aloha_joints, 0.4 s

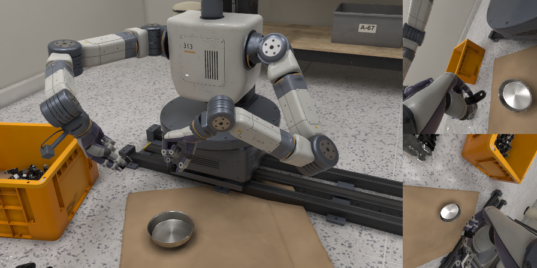R joints 94 19 -98 65 -57 100 -42, 543 -41 332, -35 71 -61, -35 -70 -62, 12, tips 14 30 124, 24 53 125, 6 62 125, -10 43 56, -22 42 51. L joints 34 34 -32 122 77 -81 -53, 444 67 295, 33 -18 -93, 25 96 -10, 9, tips 15 -30 124, 15 -63 126, 6 -44 67, -10 -42 59, -21 -40 54. Torso joints 29. Base. Camera 1207 564 885, -77 -42 -48, -46 89 -3
[0.596, 0.602, -0.558, 2.130, 1.338, -1.408, -0.921, 0.09, 0.015, -0.030, 0.124, 0.015, -0.063, 0.126, 0.006, -0.044, 0.067, -0.010, -0.042, 0.059, -0.021, -0.040, 0.054, 1.632, 0.338, -1.710, 1.136, -0.990, 1.742, -0.727, 0.13, 0.014, 0.030, 0.124, 0.024, 0.053, 0.125, 0.006, 0.062, 0.125, -0.010, 0.043, 0.056, -0.022, 0.042, 0.051, 0.029, 0.000, 0.000, 0.000]

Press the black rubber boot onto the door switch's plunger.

[0.635, 0.629, -0.454, 2.202, 1.381, -1.409, -0.895, 0.00, 0.017, -0.036, 0.123, 0.016, -0.055, 0.124, 0.006, -0.044, 0.067, -0.010, -0.041, 0.060, -0.021, -0.040, 0.054, 1.555, 0.383, -1.625, 1.154, -0.845, 1.630, -0.601, 0.00, 0.016, 0.047, 0.119, 0.022, 0.045, 0.121, 0.005, 0.054, 0.122, -0.010, 0.043, 0.056, -0.021, 0.041, 0.051, 0.028, 0.000, 0.000, 0.000]
